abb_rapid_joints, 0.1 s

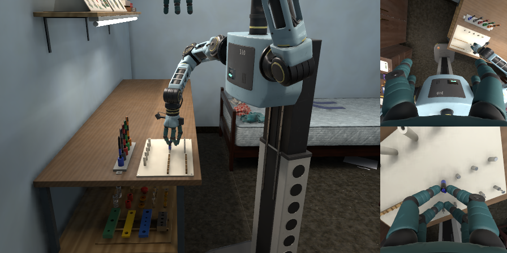R joints 24 82 -67 130 -126 65 9, 282 -299 46, 0 0 -100, -70 -71 0, 9, tips 19 -13 131, 19 12 131, -19 7 131, -19 -7 131. L joints 162 6 -120 67 -19 107 -37, 348 17 620, 0 0 -100, 0 -100 0, 112, tips 19 66 131, 19 -66 131, -19 -66 131, -19 66 131. Torso joints 787. Base. Camera 635 983 614, -30 -89 -35, -95 32 0
T_ROB_R: MoveAbsJ [23.9,81.6,-66.5,130.1,-126.2,64.8,9.4], vmax, fine, tool0;
T_ROB_R: g_MoveTo 8.9;
T_ROB_R: Set_thumb [18.7,-12.7,130.8];
T_ROB_R: Set_index [18.6,12.4,131.2];
T_ROB_R: Set_middle [-18.6,7.4,131.3];
T_ROB_R: Set_ring [-18.6,-7.1,131.2];
T_ROB_L: MoveAbsJ [162.0,5.5,-119.7,67.3,-19.1,107.4,-37.2], vmax, fine, tool0;
T_ROB_L: g_MoveTo 111.7;
T_ROB_L: Set_thumb [18.6,66.1,131.0];
T_ROB_L: Set_index [18.6,-66.1,131.0];
T_ROB_L: Set_middle [-18.6,-66.1,131.0];
T_ROB_L: Set_ring [-18.6,66.1,131.0];
Set_torso [787.3];
Set_base [0.0,0.0,0.0];

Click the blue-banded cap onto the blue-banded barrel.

T_ROB_R: g_MoveTo 0.0;
T_ROB_R: Set_thumb [18.7,-6.6,128.8];
T_ROB_R: Set_index [18.6,2.5,127.2];
T_ROB_R: Set_middle [-18.6,0.4,127.3];
T_ROB_R: Set_ring [-18.6,-0.1,127.2];
